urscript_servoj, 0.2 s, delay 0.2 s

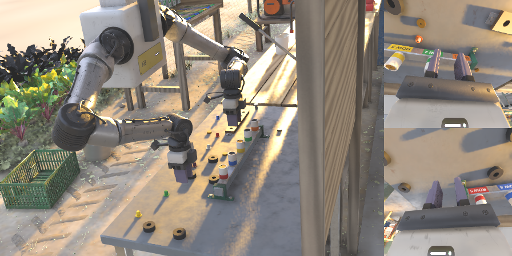R joints 33 74 -68 129 57 -74 60, 311 -340 99, 0 0 -100, 5 100 0, 29. L joints 48 29 -77 117 54 -98 79, 371 69 112, 0 0 -100, 5 100 0, 33. Torso joints 423. Camera 855 -1532 837, -35 85 -40, 94 33 -12
servoj([0.5703, 1.2868, -1.1822, 2.2580, 0.9909, -1.2954, 1.0459]) # right
rq_move(177) # right
servoj([0.8397, 0.5017, -1.3447, 2.0503, 0.9373, -1.7101, 1.3811]) # left
rq_move(167) # left
set_torso([0.423])

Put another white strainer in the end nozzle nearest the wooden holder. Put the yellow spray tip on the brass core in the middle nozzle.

servoj([0.4037, 1.5070, -1.2585, 2.2960, 0.8795, -1.0187, 1.0272]) # right
servoj([0.7648, 0.7907, -1.3531, 2.2275, 0.9092, -1.6053, 1.3162]) # left
